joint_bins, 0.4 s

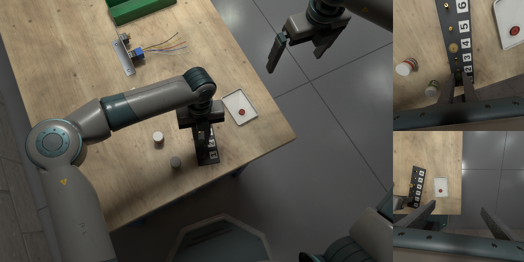R joints 128 50 -109 97 -65 98 -136, 573 -339 267, 0 0 -100, 0 -100 0, 128. L joints 100 7 -101 93 114 -84 73, 500 -59 51, -26 4 -97, -15 -99 0, 21. Torso joints 625. Camera 264 40 918, 30 -10 -95, -32 -95 0

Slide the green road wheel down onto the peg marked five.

128 128 128 128 128 128 128 255 131 123 133 104 133 115 112 1 128
